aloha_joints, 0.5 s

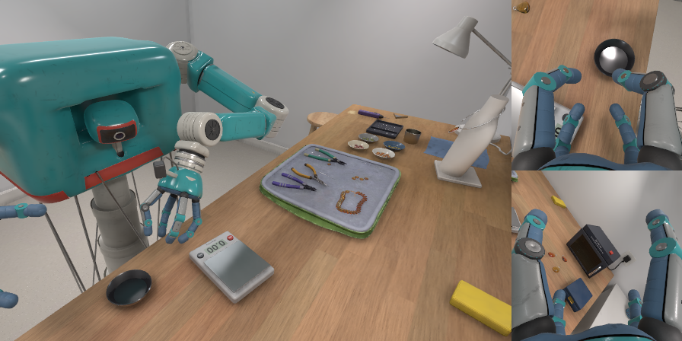R joints -10 51 26 139 77 -39 83, 410 -339 246, 85 51 -7, 52 -86 2, 126, tips 0 -73 123, 72 0 123, 0 72 123, -72 0 123. L joints 66 23 -62 109 -121 63 -27, 384 -104 89, 16 -65 -74, -56 -68 47, 50, tips 0 32 123, 32 0 123, 0 -31 123, -32 0 124. Torso joints 455. Camera 754 -365 480, -48 72 -50, 82 57 4
[1.157, 0.399, -1.079, 1.904, -2.112, 1.101, -0.473, 0.39, 0.000, 0.032, 0.123, 0.032, 0.000, 0.123, 0.000, -0.031, 0.123, -0.032, 0.000, 0.124, -0.177, 0.885, 0.448, 2.423, 1.339, -0.682, 1.450, 1.00, 0.000, -0.073, 0.123, 0.072, 0.000, 0.123, 0.000, 0.072, 0.123, -0.072, 0.000, 0.123, 0.455]

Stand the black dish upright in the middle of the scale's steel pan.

[1.142, 0.277, -1.150, 1.813, -2.188, 1.053, -0.478, 0.38, 0.000, 0.031, 0.123, 0.031, 0.000, 0.123, 0.000, -0.031, 0.123, -0.031, 0.000, 0.123, -0.177, 0.885, 0.448, 2.423, 1.340, -0.681, 1.449, 1.00, 0.000, -0.073, 0.123, 0.072, 0.000, 0.123, 0.000, 0.072, 0.123, -0.072, 0.000, 0.123, 0.455]
